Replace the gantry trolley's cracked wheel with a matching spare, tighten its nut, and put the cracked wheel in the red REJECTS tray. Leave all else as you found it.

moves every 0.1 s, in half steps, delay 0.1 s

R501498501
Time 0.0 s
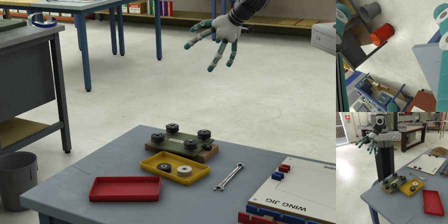C520 R529603688446573541453514413158t500410647i585472647m553573647r447573647l415472647e624477677

B504502500
B514506500
B526510500
B535514500
B540516499
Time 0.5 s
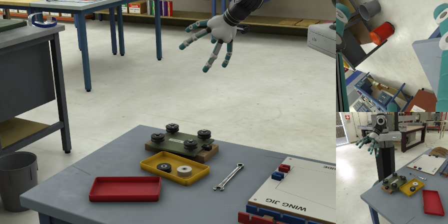C520 R523603683445573541453514413158t500410647i585472647m553573647r447573647l415472647e619477673

B539516499
B533514500
B522509500
B509504500
hold
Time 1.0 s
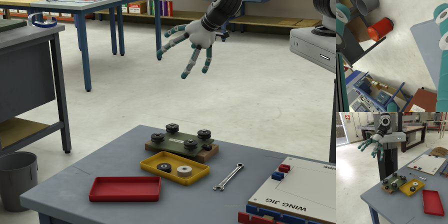C520 R507603671446573542453515413158t500410647i585472647m553573647r447573647l415472647e603477661

hold
hold
hold
hold
hold
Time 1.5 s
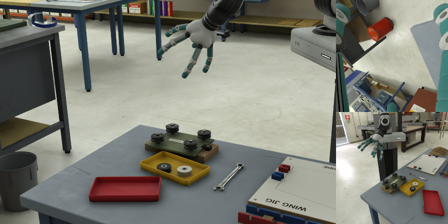C520 R508603672446573541453514413158t500410647i585472647m553573647r447573647l415472647e603477661

R503498503
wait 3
Ri504499498l496499498
Ri512496494l488496494
Ri513496493l487496493
Ri517495490l483495490
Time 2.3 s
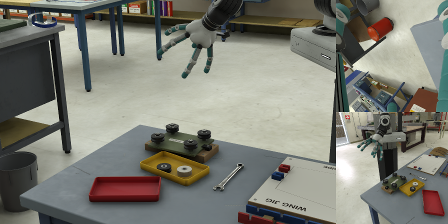C520 R508603672446573541453514413158t500410647i593470643m553573647r447573647l407470643e603477661

Ri513496491l487496491
Ri512496491l488496491
Ri508497493l492497493
hold
Rt500501500m499499500r501499500
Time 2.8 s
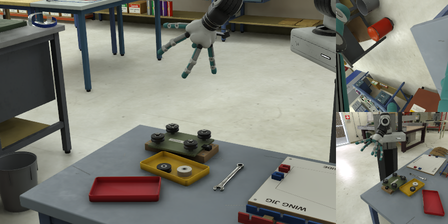C520 R508603672446573541453514413158t500410647i611464631m553573647r447573647l389464631e603477661

R502502493496504501500t500505500m497496500r503496500
R501506480493508501500t500508500i503499497m495494500r505494500
R501512463486514502500t500510500m495492500r505492500
R501518449480520502500t500510500m494492500r506492500
R503524434474526502500t500508500m494492500r506492500
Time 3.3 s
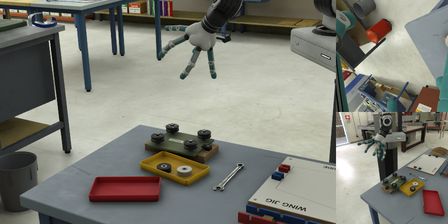C520 R508605666448576540445506416143t500420647i610464632m547564647r453564647l388463629e601478659

R508528421472528502500t500506500m494492500r506492500
R514530415472530499500t500505500m494491500r506491500
R517530413472532499500t500506500m494491500r506491500
R521530411472532499500t500507500m494491500r506491500
R527530409473530498500t500507500m494491500r507491500
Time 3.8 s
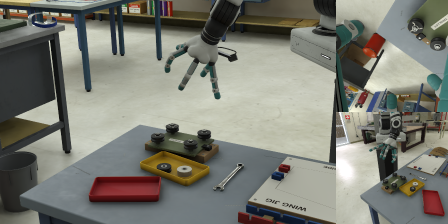C520 R511614642458585533423487437115t500431647i610464631m538551647r462551647l388463629e595481651

R531530407473530495500t500508500m493491500r507491500
R535530406473532495500t500508500m493491500r507491500
R539530405475532494500t500508499m493491499r507491499
R544530404476532492500t500508499m493491495r507491495
R551530402476532489500t500509500m493491492r507491492
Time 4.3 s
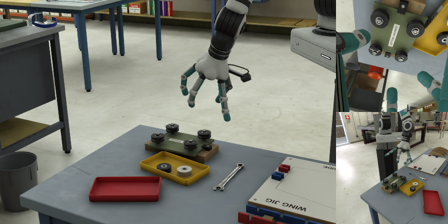C520 R520623615471593523408479468084t500444646i611464631m527538646r473538646l388463629e592486640

R555528401476532489500t500510500m494491489r506491489
R558528401478532488500t500510497m494492490r506492490
R564526401478532488500t500511493m494492494r506492494
R569524402479534487500t500511490m497496497r502497497
R573524403482532484500t500510489m498497499r502497499
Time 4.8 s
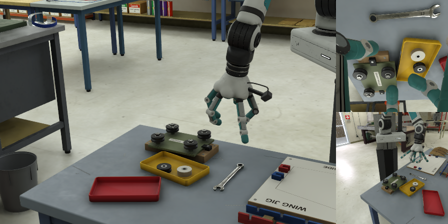C520 R537632586486598511401485503050t500461641i611464631m517524633r483524633l388463629e591492628

R569522413483530485500t500510493m498497500r502496500
R562516425486526488500t500509497m498497500r502497500
R548510446490518490500t500501502i501500499m497496498r502497498l501500501
R532506467493512493500t500495502i502499498m499499500r501499500l499500500
R516502485496506496500t500497499
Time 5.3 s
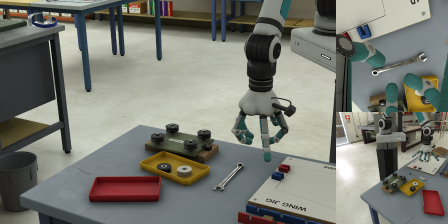C520 R553637564498600501404498528036t500471634i610464632m514520632r485520632l388463630e594497618

Rt500503498
Rt500508496i502500498m498498498r502498498l501500500
Rt500513493i499501501m494492494r506492494l502501502
Rt500502500i502500498m501500500r500501500l498499498
Rr498503502
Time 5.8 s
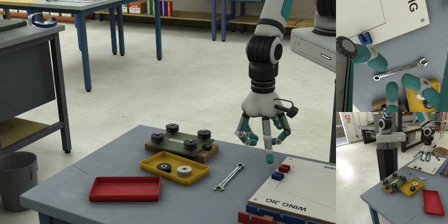C520 R555637563500600500404500529024t500479629i610465632m511516629r489516629l391465633e594497617

Rl497499497
R503496506
hold
Rl498499498
hold
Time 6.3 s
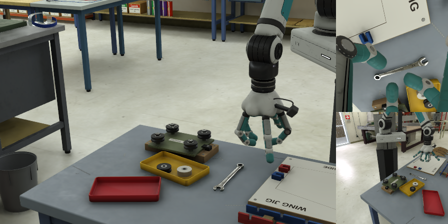C520 R555637563500600500404500529033t500475632i610465632m515520632r486520632l389464631e594497618

hold
R500502508500502500500l499500499
R498510518
R493520534500506500500
R489530549500510500500
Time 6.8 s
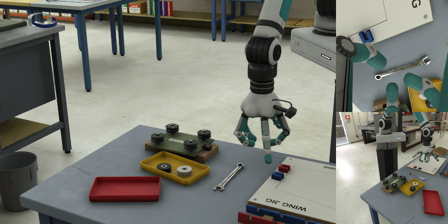C520 R554639566500600500405500531034t500475632i610465632m515520632r486520632l388464630e593497618

R484540565500514500500
R484546576500518500500
R482550580499518501500
R482550577499518501500
R484542567500516500500
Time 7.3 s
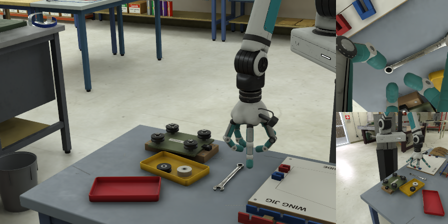C520 R549652585500600500411500545034t500475632i610465632m515520632r486520632l389464631e586500621

R489534555500512500500
R492522538
R496512525501502501500
R500504511
hold
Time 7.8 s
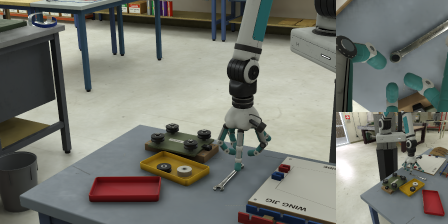C520 R547659596500600500414500552034t500475632i610465632m515520632r486520632l389464631e579503623

R501498501
hold
R500500503
R499508499
R497520497
R497534497
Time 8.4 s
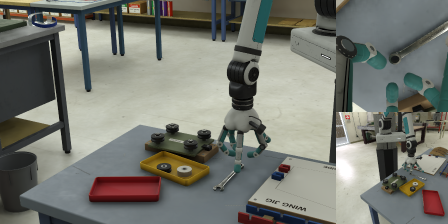C520 R546661595500600500414500552034t500475632i610465632m515520632r486520632l389464631e578504623

R496540498
R497532500
R501518501
R501512501
R501510501
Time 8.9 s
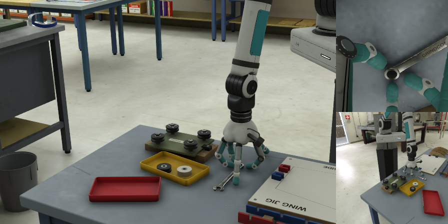C520 R545669595500600500414500552034t500475632i610465632m515520632r486520632l389464631e574511619

R501506501
Rt500500501m500501501
hold
Rr500500501
Rt500501501m499500501r500499501
R500502503t500504501m498497501r502497501
hold
R503502503t500504501m497496501r503497501
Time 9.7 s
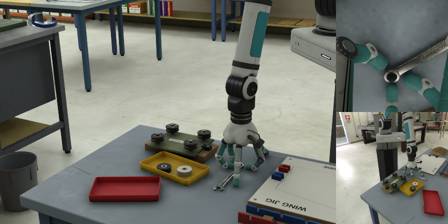C520 R545670595499600500414500552031t500477632i610465632m514519632r486519632l389464631e574512619

Rt500504500m497496500r503497500
Rt500504500m497496500r503496500
Rt500504500m497496500r503496500
Rt500504501
Rt500502499i502499498m499498499r501498499l499500499
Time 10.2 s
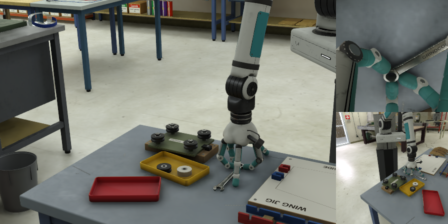C520 R545670594499600500414499552018t500483632i610465632m510513632r490514632l389464631e574512619

R503502503t500508493i500499500m495493494r505493494l501500501
Rt500514487i497501502m491488488r509488488l504501503
Rt500516486i494502505m490487487r510486487l506502505
Rm490487488l506502505
Rt500516486i494502505l506502505
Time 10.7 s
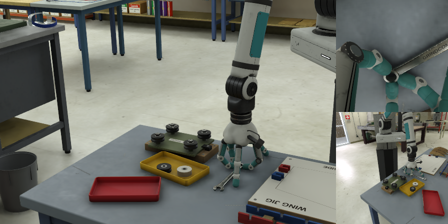C520 R545670594500600500414500552015t500485631i609465632m509512631r490513631l390464632e574512619

Ri501500499l499500499
Ri502499498l498499498
Ri503499498l497499497
Ri502499498
Ri500499500l499500500
Ri499500501l501500501
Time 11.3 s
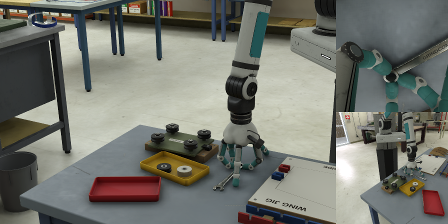C520 R545670594500600500414500552015t500485631i612464630m509512631r490513631l388464630e574512619

hold
hold
hold
hold
R501492504
R501482504
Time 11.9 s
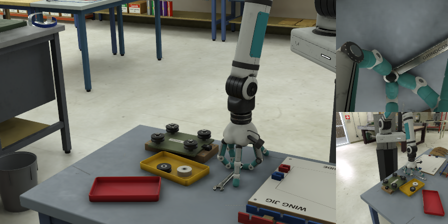C520 R545670595500600500414500552015t500485631i611464631m509512631r490513631l390464632e574512619

R501466501
R501450501
R501432501
R500420506500498500500
R481418518500490500500
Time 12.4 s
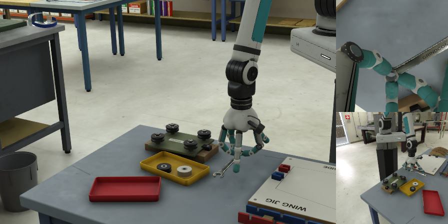C520 R545657595499600500414499551015t500485631i611464631m509512631r490513631l391464632e578504623

R461426534499480499500
R435456553499470499500
R417486567500462500500
R412498572501456501500
R416500571501456501500
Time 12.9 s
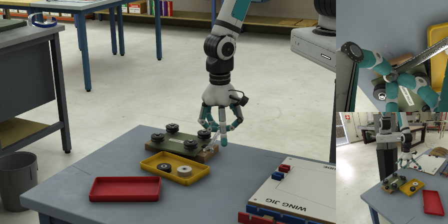C520 R529645608500600499404500527015t500485631i611464631m509512631r490513631l391464632e579496635

R425498566500462500500
R435498556500470500500
R446498545501478501500
R459498536501486501500
R474498525500492503500
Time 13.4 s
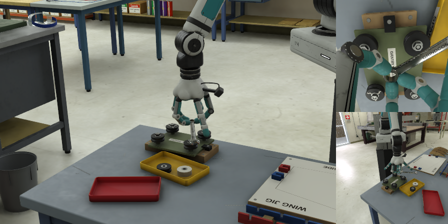C520 R511645623501600500400501497015t500485631i611464631m509512631r490513631l391464632e569501644

R484498515499496501500
R493498507500498500500
R500498503
hold
hold
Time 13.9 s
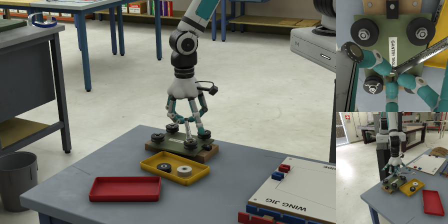C520 R507645626500600500400500494015t500485631i611464631m509512631r490513631l391464632e567502646

R504498510499502501500
R507498519499506501500
R513498534500512500500
R521498549500520500500
R526498566500530500500
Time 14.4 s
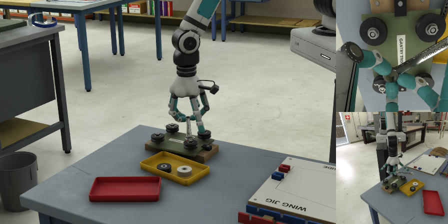C520 R509645631500600500400500501015t500485631i611464631m509512631r490513631l391464632e568501648

R532498580500542500500
R534498589500552500500
R537498594500556500500
R538498599500558500500
R538500599500556500500
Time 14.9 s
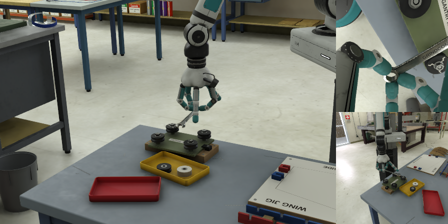C520 R518645654500600500411500545015t500485631i611464631m509512631r490513631l391464632e571496659

R536504593500548500500
R532510580500536500500
R523526553501520499500
R511538526
R504534507
